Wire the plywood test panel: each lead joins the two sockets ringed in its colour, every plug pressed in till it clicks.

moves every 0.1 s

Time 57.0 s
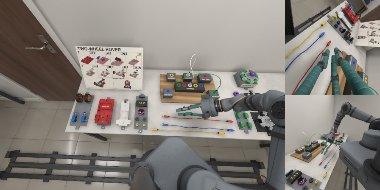C563 R556675312424565509436424508021e604577276

hold
hold
hold
R491506498
R480512495500499500500
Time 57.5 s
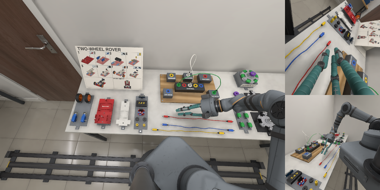C563 R555676312424564509436424508021e603577276

R472518492500498500500
R471522492500497500500
R480521495
R491518498
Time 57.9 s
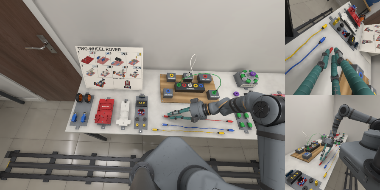C563 R544685309424564506436423506021e597583280

R498514499
R500511499
R500507500
R500504501500500500479
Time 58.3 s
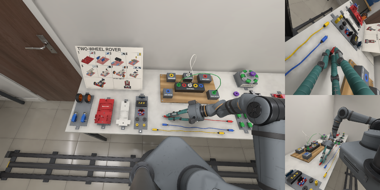C563 R543689309423564507436423505021e597587281

R500505501
hold
hold
hold
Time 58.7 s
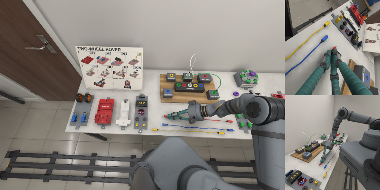C563 R543690309423564506436423506010e597588282

hold
hold
hold
hold
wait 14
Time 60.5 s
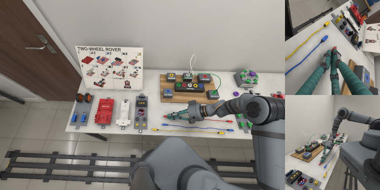C563 R543690309423564506436423505009e597588282

R500491501501500498500
R500479503501499496500
R502474506503496492500
R504476509505493488500
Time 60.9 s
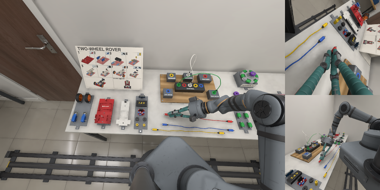C563 R544681311429571506429429500009e594579279

R505480513506492486500
R505483514506492485500
R505485514506492484500
R506486515506492484500
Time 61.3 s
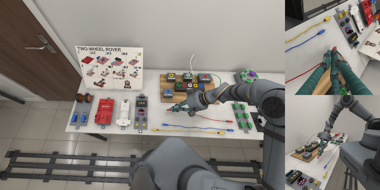C563 R546674317447585506416448485009e588566276

R506487516506492484500
R507488516506492484500
R507489517506493484500e485485497
R507489517506492484500
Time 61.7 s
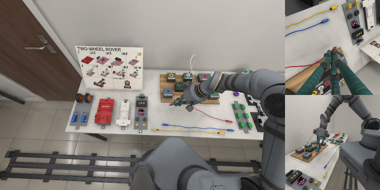C563 R549668324467594510409471471009e581558276

R507490518507492484500
R508492519507492484500
R508494519506492484500
R509495519506492483500
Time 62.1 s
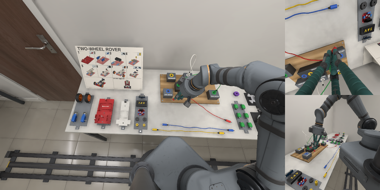C563 R553664332489598516410497457009e575554277

R509496519507493483500
R509497520507493484500
R511498519507492484500
R512499519506492483500
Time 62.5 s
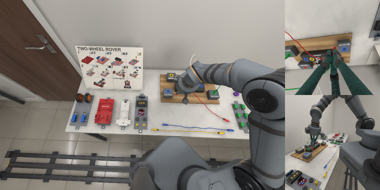C563 R557663341510596527417523448009e569554279

R512500519506492483500
R513501519507492483500
R514501518507492483500
R515501517507493484500
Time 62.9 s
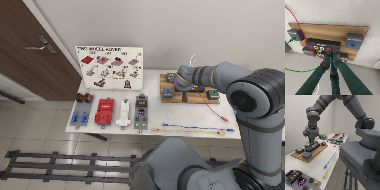C563 R562663350528588538433547443009e563558282

R516502518507493484500
R517503519506493484500
R518503518504494488500
R518502516503497492500
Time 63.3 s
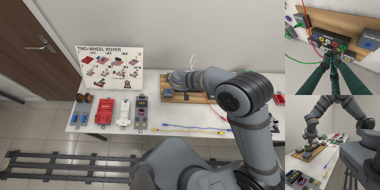C563 R569663358540578548449563441009e560565284

R512502510
R504501503
hold
hold
